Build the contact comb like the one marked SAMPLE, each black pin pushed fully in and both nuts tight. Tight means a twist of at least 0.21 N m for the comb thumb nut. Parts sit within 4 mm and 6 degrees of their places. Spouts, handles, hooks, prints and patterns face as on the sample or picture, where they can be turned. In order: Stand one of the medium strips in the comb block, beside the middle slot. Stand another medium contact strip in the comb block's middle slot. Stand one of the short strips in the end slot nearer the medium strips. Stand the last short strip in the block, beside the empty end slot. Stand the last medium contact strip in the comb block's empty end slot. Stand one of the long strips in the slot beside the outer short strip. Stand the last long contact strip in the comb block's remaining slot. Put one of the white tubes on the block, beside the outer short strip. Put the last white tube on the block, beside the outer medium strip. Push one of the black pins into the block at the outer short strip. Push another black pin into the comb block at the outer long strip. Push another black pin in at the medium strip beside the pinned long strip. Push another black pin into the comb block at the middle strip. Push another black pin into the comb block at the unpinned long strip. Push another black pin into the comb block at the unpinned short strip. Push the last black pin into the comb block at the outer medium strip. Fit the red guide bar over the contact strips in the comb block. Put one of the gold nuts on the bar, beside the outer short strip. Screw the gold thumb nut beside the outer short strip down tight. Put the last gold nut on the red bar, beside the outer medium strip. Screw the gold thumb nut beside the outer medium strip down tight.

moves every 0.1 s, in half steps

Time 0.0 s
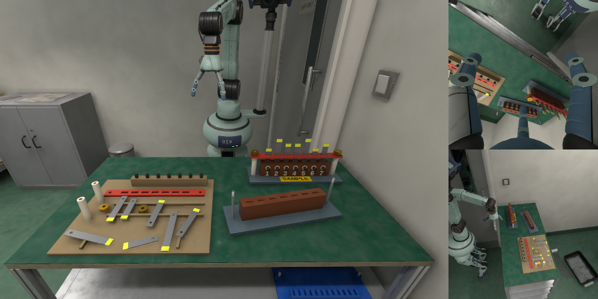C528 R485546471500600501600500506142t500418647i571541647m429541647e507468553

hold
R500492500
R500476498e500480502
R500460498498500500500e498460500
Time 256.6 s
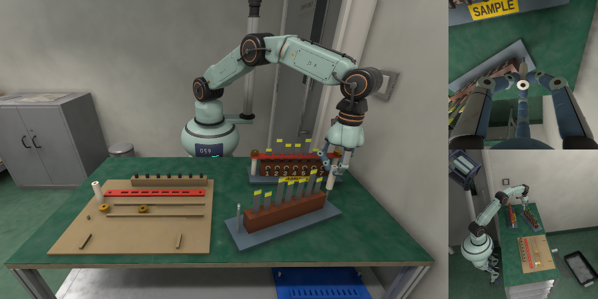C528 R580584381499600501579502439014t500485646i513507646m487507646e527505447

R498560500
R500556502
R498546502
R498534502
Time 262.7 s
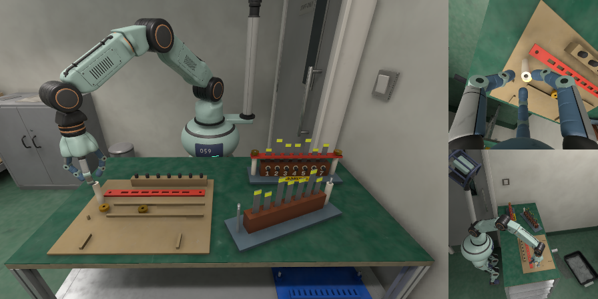C528 R392592384500600500600500504033t500475646i521512646m479512646e437495449

R504508501500498500500
R511520504
R511528504498498500500
R506528501
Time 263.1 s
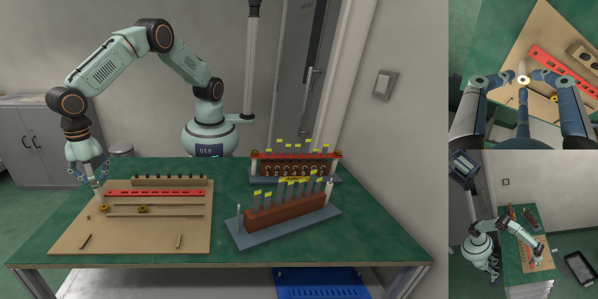C528 R393596384500600500600500505033t500475646i521512646m479512646e438495448

R502524500
R500520500
R500510500
hold
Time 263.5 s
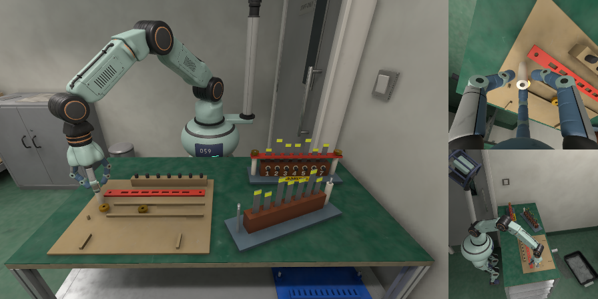C528 R394600384500600500600500505033t500475646i521512646m479512646e437496447

R500500500t500505500i495497500m505497500
Rt500511500i490494500m510494500
Ri490494500m510494500
Rt500506501i495497500m504498500
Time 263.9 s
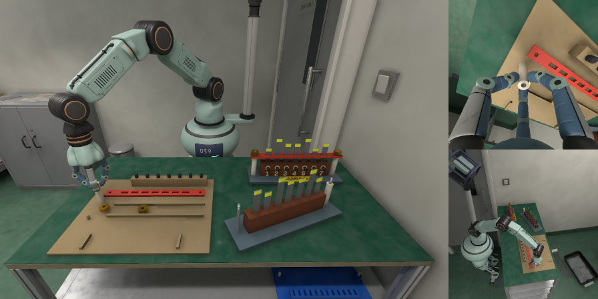C528 R394600384500600500600500505016t500484647i514508647m486508647e437496447

Rt500502498i495497497m505497497
Rt500507496i489494493m511494493
R500500500t500511493i484491490m516491490
R500492500i485492491
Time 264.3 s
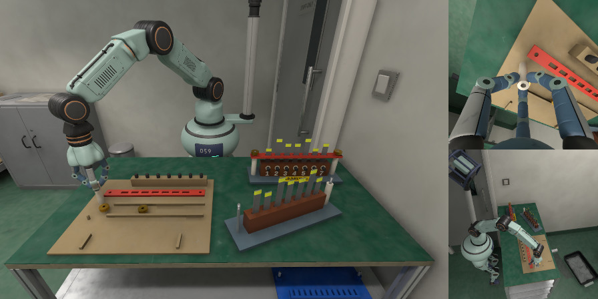C528 R394600384500600500600500505014t500485645i513507646m487507646e437496447

R500484500
R500474500
R500468500
R500478500
